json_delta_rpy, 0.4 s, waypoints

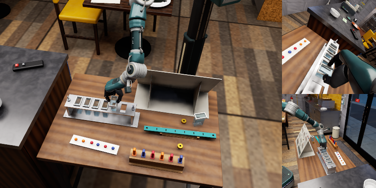R 260 -737 152, 5 -4 -100, -56 -83 1, 16, tips 15 25 124, 15 67 126, 6 45 63, -10 42 56, -22 42 51. Base. Camera 1010 -983 1099, -58 31 -75, 43 90 4

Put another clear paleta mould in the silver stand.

{"arm": {"position": {"x": -6.4, "y": 4.1, "z": -21.6}, "rotation": {"roll": -2.9, "pitch": -4.5, "yaw": 0.2}, "grip": 0.01, "thumb": {"thumb_x": 1.5, "thumb_y": 11.4, "thumb_z": -2.2}, "index": {"index_x": 1.6, "index_y": -12.1, "index_z": -2.8}, "middle": {"middle_x": 0.0, "middle_y": -0.4, "middle_z": 0.0}, "ring": {"ring_x": -0.1, "ring_y": 0.2, "ring_z": -0.1}, "little": {"little_x": 0.4, "little_y": 0.0, "little_z": -0.1}}, "base": {"forward": 0.0, "left": 0.1, "turn_left": 0.0}}
